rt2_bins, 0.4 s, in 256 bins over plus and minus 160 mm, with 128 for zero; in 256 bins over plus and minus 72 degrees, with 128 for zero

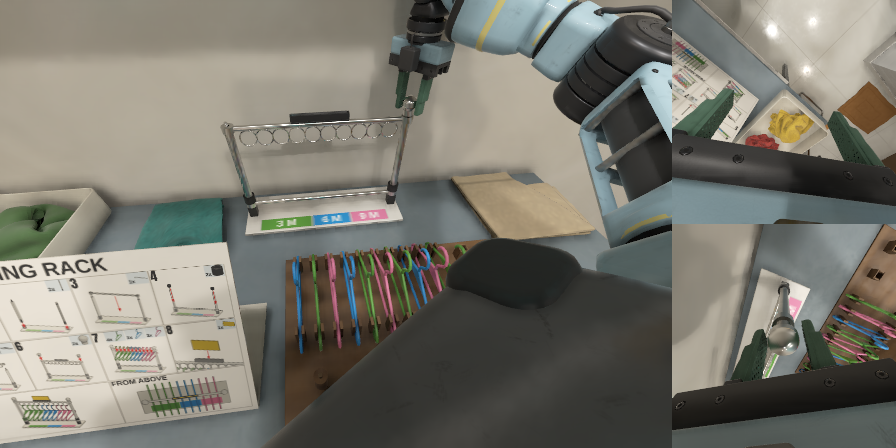R 553 -529 299, 0 0 -100, -100 -8 0, 41. L 314 443 461, 0 0 -100, 0 100 0, 110. Base. Head -37 47. Camera 189 -48 535, 54 -41 -73, -61 -80 0

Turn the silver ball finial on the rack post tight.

0 128 128 128 128 128 132 188 128 128 128 128 128 128 0 128 128 128 128 128
